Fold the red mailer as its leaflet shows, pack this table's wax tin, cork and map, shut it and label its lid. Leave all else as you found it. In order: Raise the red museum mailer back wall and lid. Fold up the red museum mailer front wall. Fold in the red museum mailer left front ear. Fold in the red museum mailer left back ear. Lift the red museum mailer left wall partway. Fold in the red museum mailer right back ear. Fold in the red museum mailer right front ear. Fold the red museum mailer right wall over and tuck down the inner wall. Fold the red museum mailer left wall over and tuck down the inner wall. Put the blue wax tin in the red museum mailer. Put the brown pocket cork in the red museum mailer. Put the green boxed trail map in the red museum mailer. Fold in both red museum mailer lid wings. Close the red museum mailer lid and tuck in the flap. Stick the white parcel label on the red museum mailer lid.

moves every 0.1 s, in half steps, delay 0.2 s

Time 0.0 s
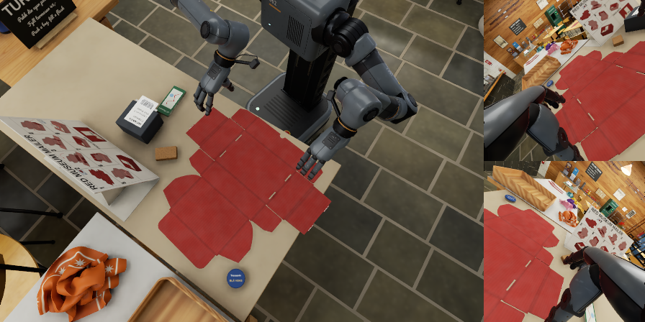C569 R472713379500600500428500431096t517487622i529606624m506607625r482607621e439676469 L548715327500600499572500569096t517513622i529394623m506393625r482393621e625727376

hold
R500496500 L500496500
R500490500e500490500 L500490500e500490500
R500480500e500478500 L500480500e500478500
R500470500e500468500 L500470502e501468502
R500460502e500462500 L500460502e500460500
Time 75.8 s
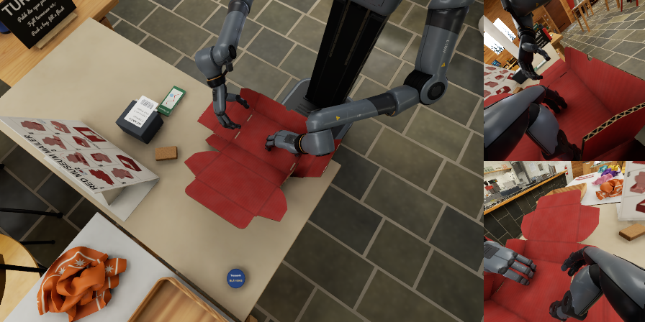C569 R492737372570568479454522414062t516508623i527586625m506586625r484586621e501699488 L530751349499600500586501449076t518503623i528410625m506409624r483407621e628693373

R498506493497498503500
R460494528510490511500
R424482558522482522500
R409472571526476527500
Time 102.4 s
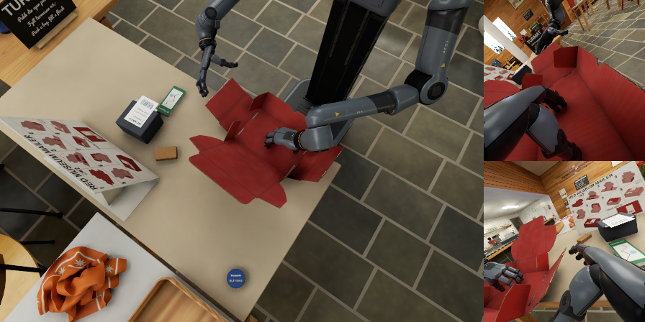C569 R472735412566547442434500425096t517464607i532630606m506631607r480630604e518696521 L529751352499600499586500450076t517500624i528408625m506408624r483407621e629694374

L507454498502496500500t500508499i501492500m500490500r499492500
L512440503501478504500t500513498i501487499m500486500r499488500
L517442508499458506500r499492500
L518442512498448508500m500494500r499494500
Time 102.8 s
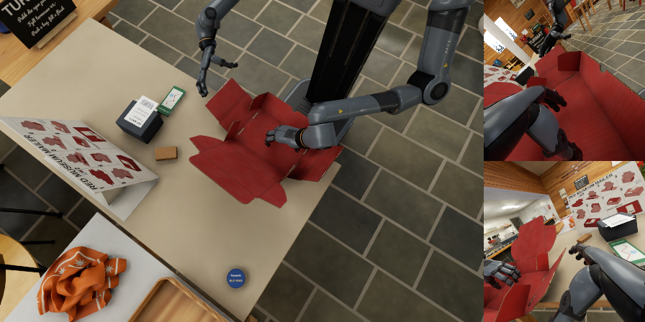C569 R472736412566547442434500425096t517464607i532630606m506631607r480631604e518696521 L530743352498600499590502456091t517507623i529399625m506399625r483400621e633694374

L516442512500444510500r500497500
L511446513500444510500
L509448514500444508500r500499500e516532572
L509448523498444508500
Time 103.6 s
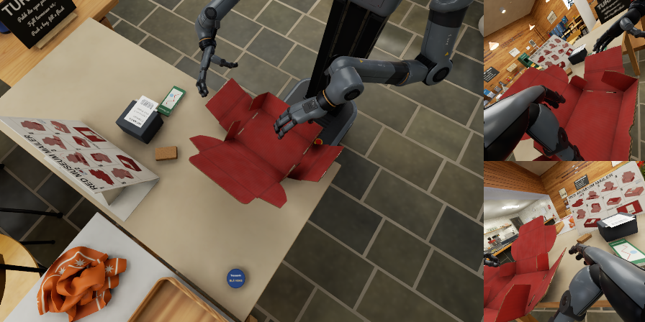C569 R472736412566547442434500425096t517464607i532630606m506631607r480631604e518696521 L537721363488599490590515542096t517513622i529394624m506393625r482393621e643705404

R477508458491500496500t500511509i499489510m500488510r501489510 L507542555498446508500e500502601
R471512448491500496500t500510507i499489509m500488509r501489509 L497558536499464504500e509496549
R470514445490500498500t500513507i499488509m500487509r501488508 L494562515500482502500e508496516
R472514446488500497500i499493504m500494503r501494504 L498564501
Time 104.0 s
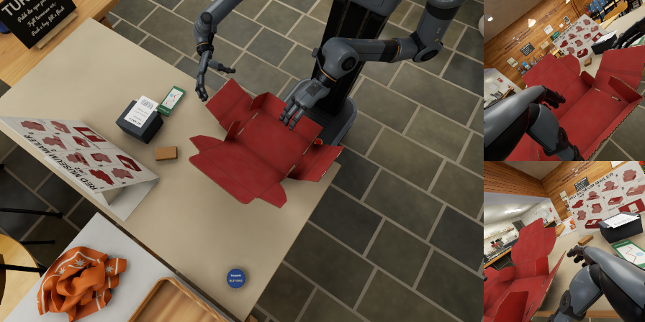C569 R467737404568541439434497425096t517474615i530618616m506618618r481619614e514698513 L538730373487598485571520568096t517513622i529394624m506393625r482393621e645706424

R474512446489500495500i499492504m500494503r501495503 L500564500
R471510448491502496500m500496502r500496503 L500572500500500500500
R471512450490502498500t500502500m500497502 L498578501
R471514448488500497500t500494497i500499500m500501500 L496562499
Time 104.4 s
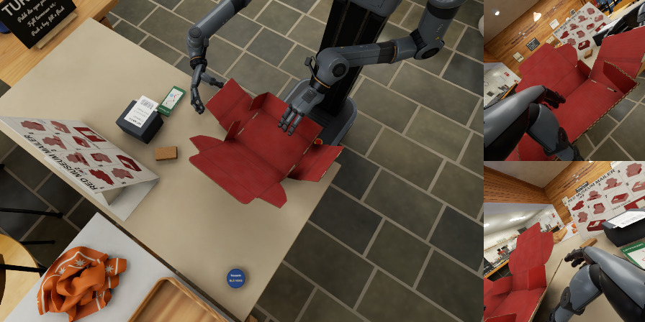C569 R461739392569534436434493425096t517483620i529609621m506611622r482612619e509701499 L538745372487598485569520569096t517513622i529394624m506393625r482393621e646705425

R473512450491500496500t500499499i500497501m500498500r500499500 L497540495
R483506469t500501500i500501500m500499500 L500528498
Rt500508503i500499501m500498501 L503522503
R501500502500500502500t500511504i500497501m500497501 L503512505
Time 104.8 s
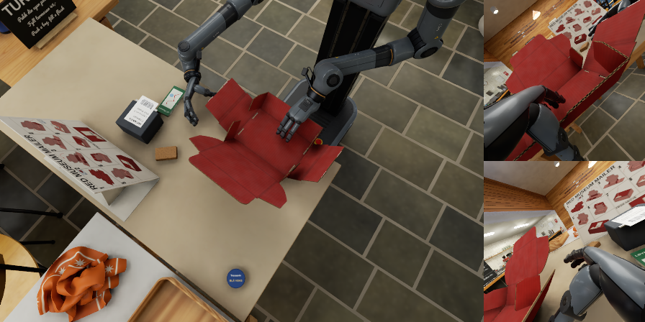C569 R457741383570529434434490426096t517481618i529608622m506610623r482610620e503700486 L537753372487598485569520569096t517513622i529394624m506393625r482393621e645705426

Rt500512504i500494502m500497501 L501504502
Rt500497500i500502500m500501500
hold
Rt500493498
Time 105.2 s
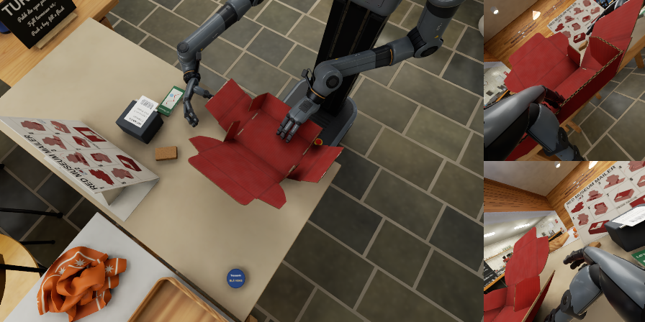C569 R457741384569529434434490426096t517491622i529605623m506607624r482610619e503700486 L538755373487598485569520569096t517513622i529394624m506393625r482393621e645705426

hold
L502498500
R500498500 L502498500
L502498500
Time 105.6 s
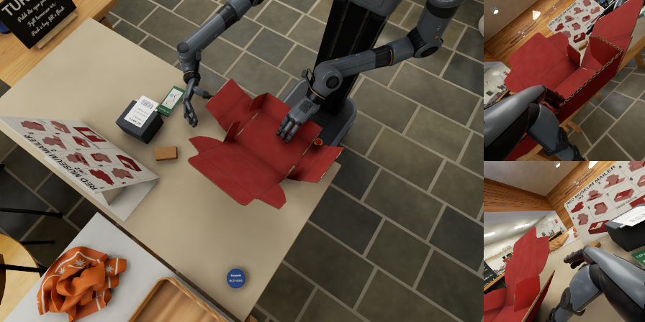C569 R457741384569529434434490426096t517485621i529609622m506609623r482610619e504700486 L538754372487598485569520569096t517513622i529394624m506393625r482393621e645705426

hold
hold
R502500499501500496500r500499500
R505494487506500483500t500495497i501509495m500506497r499505497
R510488474513498470500t500493496i501508495m500508496r499507496
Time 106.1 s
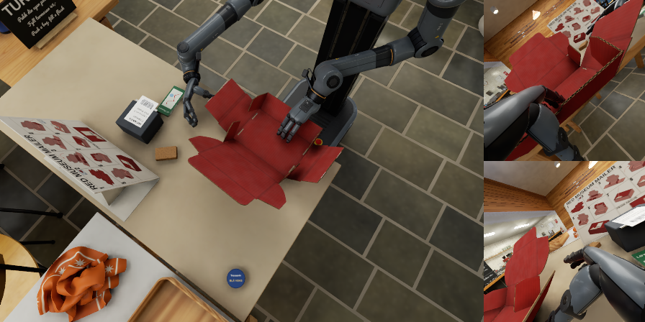C569 R457741384570529434434490426096t517484621i529609622m506609623r482610619e504700486 L538754373487598485569520569096t517513622i529394624m506393625r482393621e645705426

R512484466515496464500i501506495
R510484465515496463500m500503498
R508486465516496461500i500502498
R509486463515496463500t500498499i500502498m500501498r500501499
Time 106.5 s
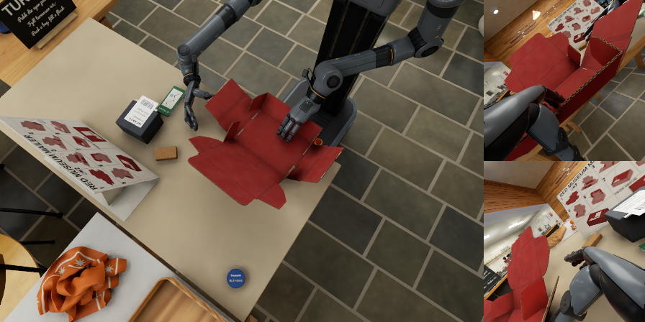C569 R459738378576518438435511424096t517478617i530614619m506617620r481616616e500698483 L538754373487598485569520569096t517513622i529394624m506393625r482393621e645705426

R518490461513498464500t500493498i501506496m500506496r499506496
R528492459508498465500t501492497 Lt500498501i500502501m500503500r500503500
R535492457504498466500t501492496m500504497 L499494498505500495500t500496501m500501500
R535492457504498468500t501491493i500502498m500502498r500502498 L497490497513500489500t500491503i500505502m500503501r500505500
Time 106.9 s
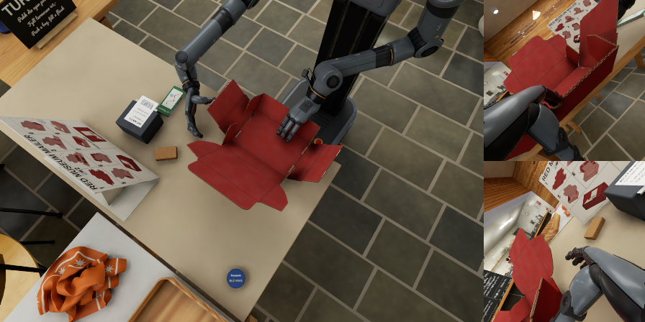C569 R462735370581502441444536425096t517477617i530619615m506620617r481620613e498697476 L538754373487598485569520569096t517513622i529394624m506393625r482393621e645705426

R536494461505496472500t501492489i501505495m500505495r499505495 L493490494514500485500t500485504i499508503m500506501e478508470
R538494464501492480500i501505496m500505496 L493490494514500485500t500488503r500504500e479506458
R538496464500488482500 L493490494513500487500t500490502i500506502m500506500r500503500e478506462
R535494465500488484500t500500501i500498502m500497503r500497503 L493490494513500487500t500492501i500504501r500504500e473506469
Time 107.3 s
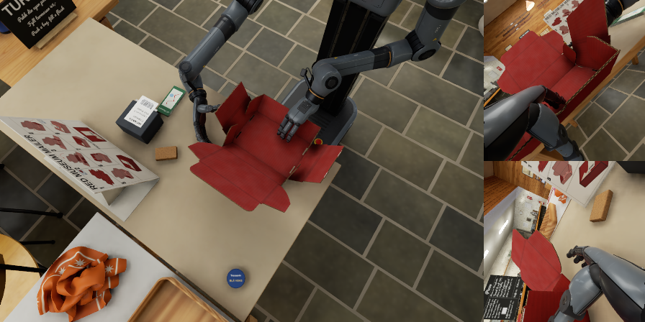C569 R471733361581483444458550424096t517468610i531625610m506626612r480626608e499696469 L537752372496600494570507571083t517499626i528403626m506398625r483399621e641707420

R525496483t499503504i499495504m500495504 L493490494514500485500t500493501i500504501m500504500r500503500e472504462
R512498501500496502500t499503505m500495504r501495504 L493490494514500485500t500494500i500504500r500504500e475500451
R504500509499498506500t499504504i499495503m500495503r501495503 L491492494513500487500m500503500e473500459
R504498509499498506500t499502501i500499500m500499500r501494504 L491492494513500487500
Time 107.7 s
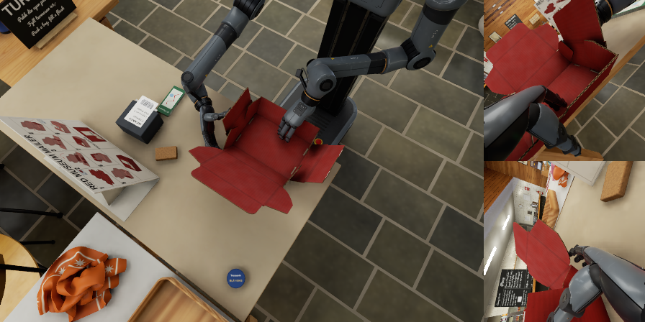C569 R477732356583477449466553422096t517470612i531623613m506623614r480624610e499695464 L536750371505600503570494571071t517492627i528407627m506402625r483402621e636707412

R506498510499498506500t499504501i500498501m500499500 L493496494t500498500i500501500m500502500r500502500
R506498510499498506500t500504502i500498501 L495500495t500500499i500500499r500502500
R508498510499498506500t500505503i500497502m500498501 L497502495t500501499r500502500
R508498508499498506500t500505503i500497502r500499501 L495502495t500507499i501496499m500499500
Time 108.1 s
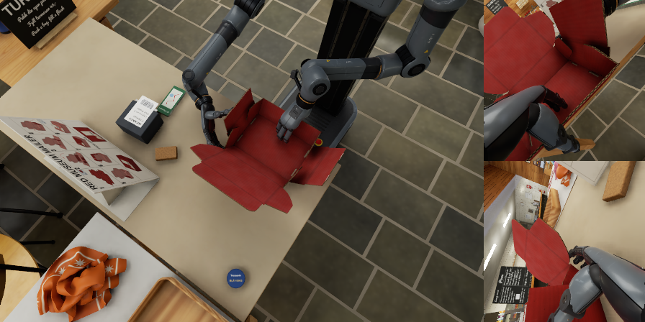C569 R478732359585481451465550421096t517474615i531620614m506621615r481617615e499696467 L535749370512599510569484570065t517489626i527410627m506405625r483406621e631707408

R507496506499498506500t499505503i500497502m500498501 L495502497t500506499i500498499m500500499r500503500e497498487
R504498507499496506500t499506503i500496502m500498501r500499501 L495502497t500503499m500501499r500503500e498496481
R506498508499496506500t499505502i500496502m500498501r500498501 L495502495t500499500i500502500m500501500
R506496508499498506500t500511503i499489506m500491506r500496503 Lt500496500i500502500m500502500r500502500
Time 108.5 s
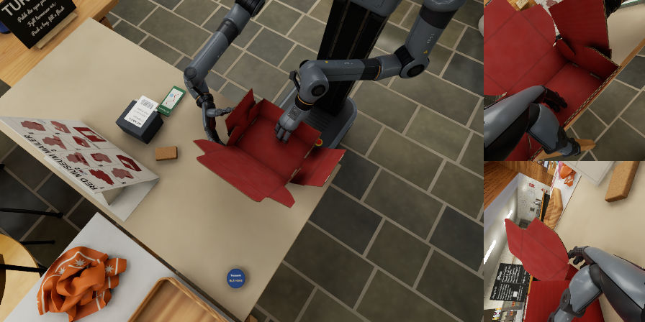C569 R479731360586483452465548420096t517479619i530618616m506619616r481617615e500696469 L534749369512599510569484570072t517495625i528408626m506405625r483408621e631707406

R506496510499498506500t500511502r501492505 L497502497502500499500t500494500i500503500m500503500r500503500
R506498508498498508500t500510502m500493504 L495502497t500494500i500503500m500503500
R507498506498498508500i500495502 L495504497t500494499i500504500m500503500r500502500
R509498506498496508500r500498501 L495504497t500493499i500505500m500504500r500503500
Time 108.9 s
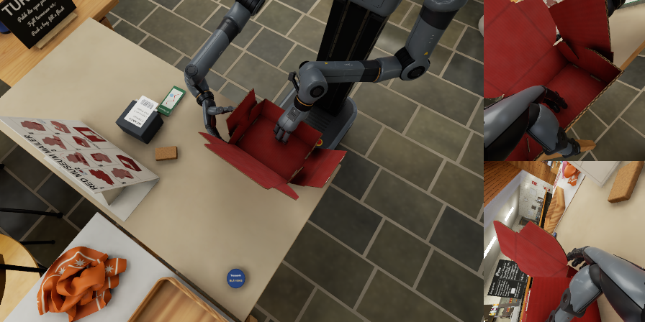C569 R480731362588487454465546418096t517489621i529609621m506611622r482611619e500697472 L533749368513599511569483570065t517491625i527412626m506408624r484411621e630707405

R511496507499496506500t500502500m500499500 L495504497t500492499i500506500m500505500r500504500
R511496507499498506500t499502500i500497501m500498500r500498500 L497504497t500489498i499508499m500508499r501507500
R509496506498498508500m500498501 Lt501488498i499509498m500509499r501507500
R509496506496496507500i500497501 Lt501488498i499510499m500509500r501508500
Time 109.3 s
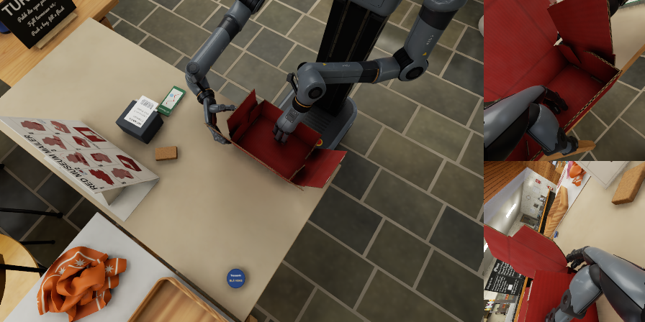C569 R482730364590492456464543417096t517494622i529607622m506609622r482608621e501698474 L532750367512599511569483570050t517483624i527418625m506414624r484416621e629707404

R511496507496496507500t500501501i500498501 Lt501490498i499508499m500508500r501508500
R511496507498496508500i500498501m500499501r500499500e496500516 Lt500491499i499507500m500507500r501508500
R513498507498496510500 L498500500t499509502i500497501m500502501r500501500
R513498507498498510500t500502500i500498501m500498501r500499500 Lt499512502
